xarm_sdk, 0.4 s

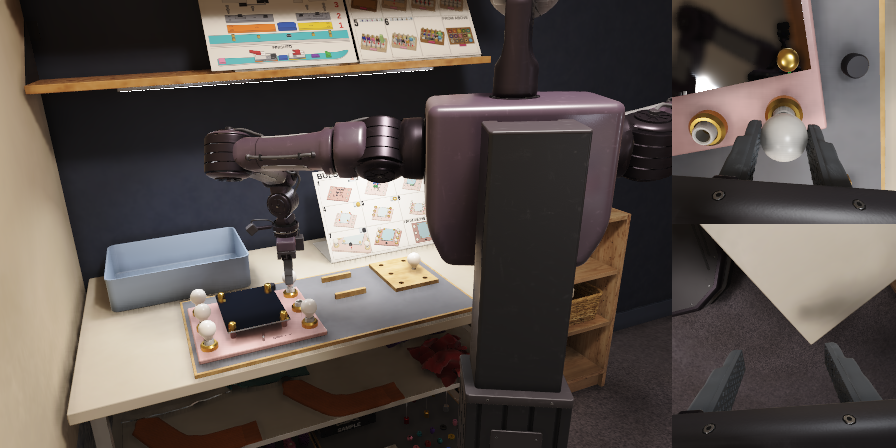R 462 -218 921, 0 0 -100, 99 -14 0, 69. L 366 492 860, 0 0 -100, 98 21 0, 38. Base. Camera -868 169 1459, 93 14 -34, 14 -99 -4
right.set_servo_cartesian([462.3, -217.6, 921.5, -179.8, -0.1, 81.8])
right.set_gripper_position(535)
left.set_servo_cartesian([366.4, 491.9, 860.2, 179.9, 0.2, 102.0])
left.set_gripper_position(295)
base.move(0.0, 0.0, 0.0)

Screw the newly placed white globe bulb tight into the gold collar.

right.set_servo_cartesian([462.4, -217.4, 921.4, -179.9, -0.1, 81.8])
left.set_servo_cartesian([366.6, 492.5, 860.0, 180.1, 0.1, 47.4])
left.set_gripper_position(274)
base.move(0.0, 0.1, 0.0)
